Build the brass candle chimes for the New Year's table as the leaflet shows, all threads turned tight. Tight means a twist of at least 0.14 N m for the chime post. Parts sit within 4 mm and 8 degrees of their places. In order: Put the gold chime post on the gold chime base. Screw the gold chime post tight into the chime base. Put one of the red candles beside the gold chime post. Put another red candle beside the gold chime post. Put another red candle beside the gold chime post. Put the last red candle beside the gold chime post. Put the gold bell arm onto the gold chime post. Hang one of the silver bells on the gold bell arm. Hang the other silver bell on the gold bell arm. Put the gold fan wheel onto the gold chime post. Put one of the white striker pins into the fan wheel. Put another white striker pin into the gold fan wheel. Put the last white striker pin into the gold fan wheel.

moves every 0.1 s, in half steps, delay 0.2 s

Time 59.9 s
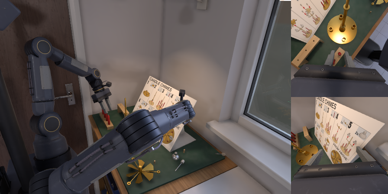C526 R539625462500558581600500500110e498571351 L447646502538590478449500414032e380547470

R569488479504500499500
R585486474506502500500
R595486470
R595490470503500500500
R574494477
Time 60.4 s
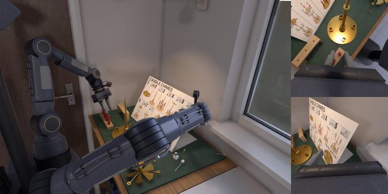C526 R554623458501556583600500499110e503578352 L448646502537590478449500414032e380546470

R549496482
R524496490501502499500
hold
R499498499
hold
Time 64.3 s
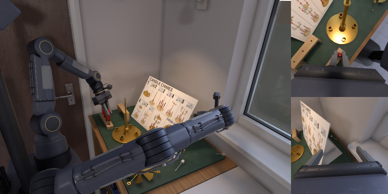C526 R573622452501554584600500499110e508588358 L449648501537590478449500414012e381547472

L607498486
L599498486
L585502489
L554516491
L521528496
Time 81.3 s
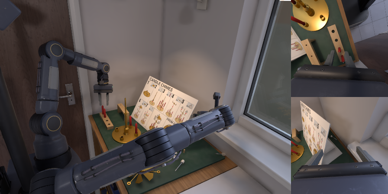C526 R573622452501554584600500499110e508588358 L436646522501598479400500497033e388553483

hold
L497512497501500499500
L497526497
L497538497
L499542499
L499538499
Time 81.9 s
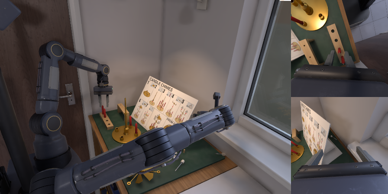C526 R573622452501554584600500499110e508588358 L436649522501598480400500497033e388553483

L497534497
L499530499
L499524499
L500512497
L499504499
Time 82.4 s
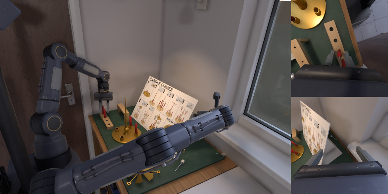C526 R573622452501554584600500499110e508588358 L436659522501598480400500497033e390556487

hold
L499498499500500500476
hold
hold
hold
hold
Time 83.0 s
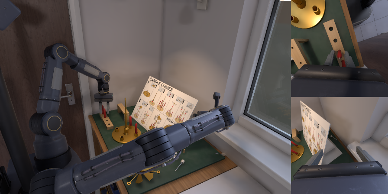C526 R573622452501554584600500499110e508588358 L436661522501598480400500497029e391557488

hold
hold
L499498499500500500495
L499498499500500500504
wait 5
L497480497
L499460496
L503440494
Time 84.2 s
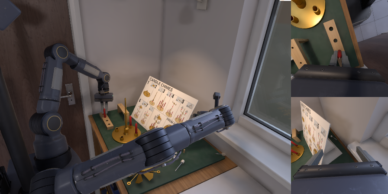C526 R573622452501554584600500499110e508588358 L436660522501598480400500497013e391557488

L508432486500498500500
L525436460500492500500
L542450435500486500500
L555464419500482500500
L559476412500482500500
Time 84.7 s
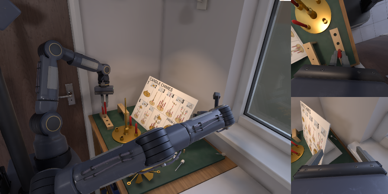C526 R573622452501554584600500499110e508588358 L440645516502598480400500493013e388552481

L558498417500482500500
L555516419499484499500
L549528428499486499500
L538534442499488499500
L524536462499492499500
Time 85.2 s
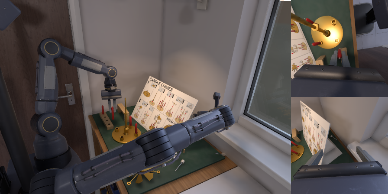C526 R573622452501554584600500499110e508588358 L455644495505598481403500477013e389549477

L511534480500496500500
L503520494500498500500
L499506499
hold
hold
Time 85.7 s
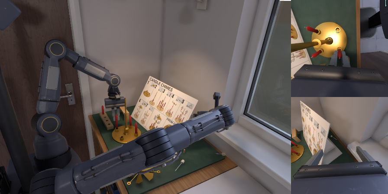C526 R573622452501554584600500499110e508588358 L460652488506598480404500472013e394551479

hold
L499502499
L499506499
L499508499501500499500
L499508499
L499508499
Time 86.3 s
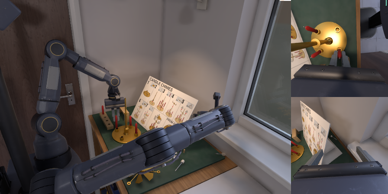C526 R573622452501554584600500499110e508588358 L460652488506598480404500472013e394551479

L499508499
L499508499
L499510499
L499510499
L499510499
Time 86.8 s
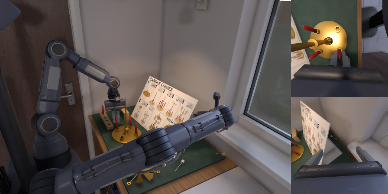C526 R573622452501554584600500499110e508588358 L460655488506598481404501472013e395551480

L499508499
L499508499
L499508499
L499508499
L499506499
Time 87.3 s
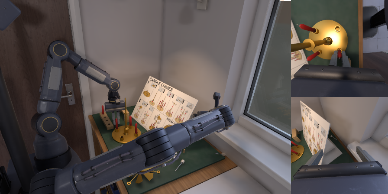C526 R573622452501554584600500499110e508588358 L460658488506598481404501472013e397552481

hold
hold
L499498499
hold
hold
hold
L499498499500500500512
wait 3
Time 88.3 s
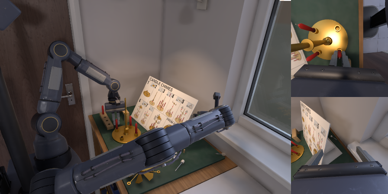C526 R573622452501554584600500499110e508588358 L460659488506598481404501472013e397553481

hold
hold
hold
hold
L497482500
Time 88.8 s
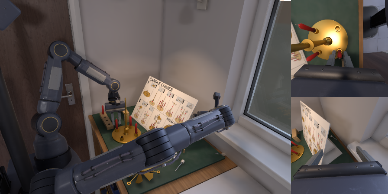C526 R573622452501554584600500499110e508588358 L460659488506598481404501472025e397553481

L497462503
L497434506
L494416508500498500507
L486414520500488500500
L477426531500478500500
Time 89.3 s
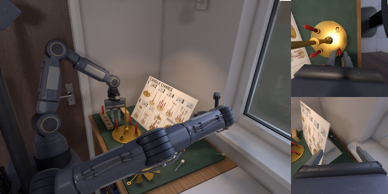C526 R573622452501554584600500499110e508588358 L460651489506598481404501472025e394551479

L469452545500470500500
L465478552500466500500
L460492557500462500500
L460496557500460500500
L460498557500460500500
